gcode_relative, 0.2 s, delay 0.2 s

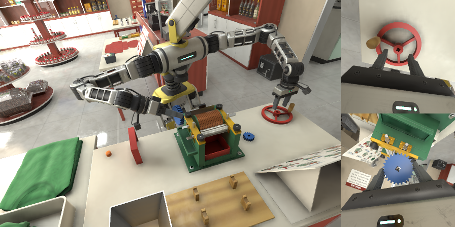R 358 -242 233, 37 78 -51, -85 6 -53, 76. L 472 332 67, 0 0 -100, -24 -97 0, 54. Base. Camera 809 -487 661, -69 35 -63, 52 85 -11

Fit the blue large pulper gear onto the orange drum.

T1 G91 G1 X1.1 Y2.1 Z-27.1 A2.6 B2.6 C-2.7 S65.6
